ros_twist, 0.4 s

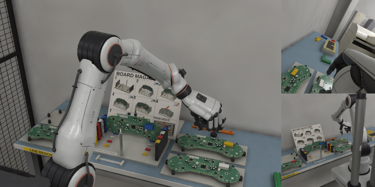R 623 -301 195, 19 -12 -97, -9 -99 10, 32, tips 21 29 176, 21 104 178, 9 62 105, -14 57 93, -30 56 84. Base. Camera -508 -430 920, 83 31 -45, 35 -94 -1

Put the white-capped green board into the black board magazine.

twist: {linear: {x: -0.041, y: -0.145, z: -0.110}, angular: {x: 0.22, y: 0.62, z: 0.11}}
gripper: {position: 0.032}
thumb: {thumb_x: 0.000, thumb_y: 0.000, thumb_z: 0.000}
index: {index_x: 0.000, index_y: 0.000, index_z: 0.000}
middle: {middle_x: 0.000, middle_y: 0.000, middle_z: 0.000}
ring: {ring_x: 0.000, ring_y: 0.000, ring_z: 0.000}
little: {little_x: 0.000, little_y: 0.000, little_z: 0.000}
cmd_vel: {linear: {x: 0.000, y: 0.000}, angular: {z: 0.000}}
